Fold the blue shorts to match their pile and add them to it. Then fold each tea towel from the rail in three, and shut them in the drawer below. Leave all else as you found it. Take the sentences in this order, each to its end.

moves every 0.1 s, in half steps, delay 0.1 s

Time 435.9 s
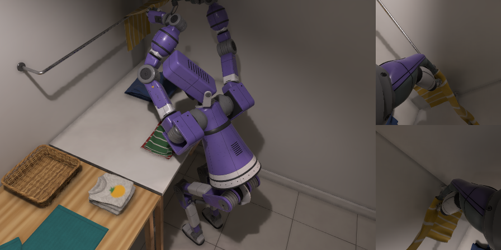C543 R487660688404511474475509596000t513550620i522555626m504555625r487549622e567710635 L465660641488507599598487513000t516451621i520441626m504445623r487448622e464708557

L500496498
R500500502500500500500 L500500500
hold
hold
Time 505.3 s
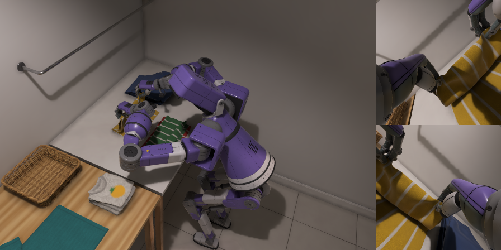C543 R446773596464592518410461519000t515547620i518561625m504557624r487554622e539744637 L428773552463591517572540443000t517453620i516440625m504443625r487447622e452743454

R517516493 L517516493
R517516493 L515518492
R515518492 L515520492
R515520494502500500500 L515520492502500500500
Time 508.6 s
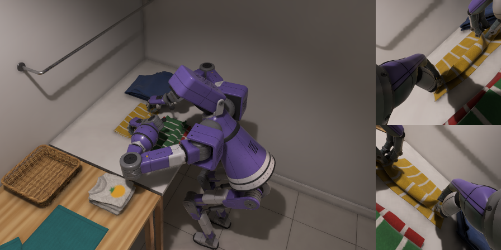C543 R462794589477597511406475522000t516547620i519560625m504557625r487554622e543753639 L444795545477597511576525441000t520453621i522440626m503445624r487447622e453752452

R506502499497500493500t501510496i501486495m500495498r500501500 L505500497497500493500t497493497i499513496m501503499r500499500
R507502497497500493500t499497501i501494498m501500499r500505500 L505500497497500493500t496504501i499506498m501498500r500495500
R505502497497500493500t498488504i501500500m501504501r500507500 L505502497497500493500t496512504i500500499m500495501r500492500
R505502497497500493500t498486504i501501500 L504502499497500493500t495513504r500494500
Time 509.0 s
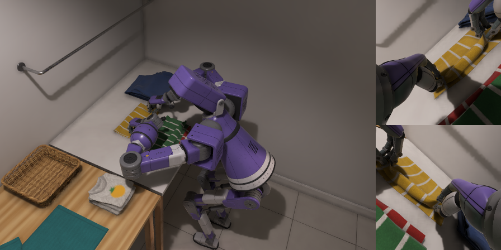C543 R464795588482598509404480522001t516542622i521558625m504558624r487558622e543752639 L445795544482598509578520440001t517458622i521442625m504443625r487443622e453751452

R504502499497500493500t499486503i500504501m500505501r500505500 L504502499497500493500t497514502i500495500m500494500r500494500
R506502499497500493500t500495500i500502500m500502500r500502500 L504500499497500493500t499506501i500497501m500497500r500498500e498490498
R506500499497500493500t500496500i500504500m500504500r500504500 L505502497497500493500t500504500i500496501m500496500r500496500e500490500
R507500497497500493500t500500499i500502500m500501500r500502500 L505502497497500493500
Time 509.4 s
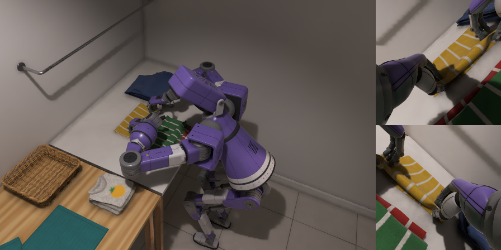C543 R465795588487599506404486522017t515531624i521562625m504562625r487563622e543752639 L446795544486599507578515440017t515470625i521437626m504437625r487438622e453750452

R505500497497500493500t500497500i500504500m500504500r500504500 L505502497497500493500t500503500i500496500m500496500r500496500
R505502497497500493500 L505502497497500493500r500497500
R507500497497500493500 L505500497497500493500
R509500497497500493500t500498500i500501500r500501500 L507500497497500493500r500498500
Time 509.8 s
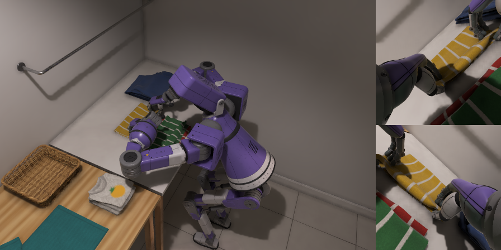C543 R467795587491600504403491523023t515528624i521566625m504566625r487567622e543751639 L447796543491599504579510439024t515472625i521434626m504434625r487434622e453749452

R511500496497500493500t500499500i500501500m500501500 L509500495497500493500
R511500496497500493500 L509500495497500493500
R511500496497500493500 L509498497497500493500
R511500496497500493500t500499500r500501500 L509498497497500493500t500501500m500499500
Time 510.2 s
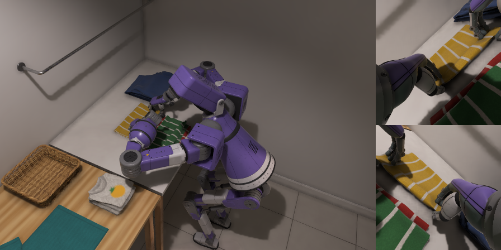C543 R469795586495600502403495523025t515527624i521567625m504567625r487567622e543750639 L449796542495600502579505439024t514473625i521433626m504434625r487432622e453749452

R511500496497500493500 L509500497497500491500
R511500494497500493500 L509500495497500491500
R509500493497500493500 L509500495497500493500
R509498495497500493500t500499500i500502500m500502500r500501500 L509498495497500493500t501502500i500498500m500499500r500499500
